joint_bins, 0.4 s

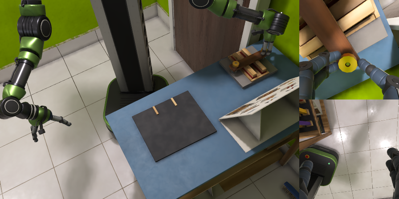R joints 7 28 55 34 -104 59, 599 -221 135, 2 0 -100, 45 -89 1, 126, tips 0 -75 146, 12 74 147, -12 74 147. L joints 78 28 47 -40 -81 -77, 122 750 84, 0 0 -100, -99 14 0, 30, tips 0 24 146, 12 -22 147, -12 -24 147. Torso joints 786. Base. Camera 1111 340 1122, -55 -12 -82, -5 99 -11

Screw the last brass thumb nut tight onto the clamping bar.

128 128 128 128 128 128 255 128 128 128 128 128 128 128 128 128 128 128 128 128 128 128 18 128 123 126 128 131 127 128 133 127 128 128 128 128
